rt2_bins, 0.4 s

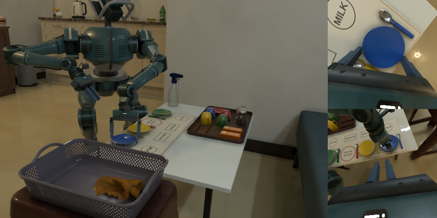R 467 -116 176, 45 54 -71, 77 -64 0, 17. L 595 -2 26, 22 -8 -97, -34 -94 0, 110. Base. Camera 1752 -201 543, -90 30 -31, 30 95 4

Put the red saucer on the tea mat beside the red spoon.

0 128 128 128 128 128 128 216 109 140 142 128 128 131 0 128 128 128
